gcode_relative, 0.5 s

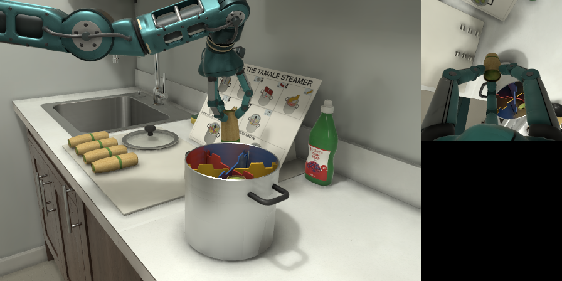R 224 -599 212, 3 -17 -99, -89 -45 5, 25, tips 0 -22 151, 20 12 151, -14 8 151. Camera -593 -561 449, 94 0 -35, 1 -100 2

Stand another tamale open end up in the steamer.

G91 G1 X-65.5 Y-20.4 Z84.1 A6.5 B-6.4 C-32.3 S10.1
M100 (index) 0.9 0.0 -0.1
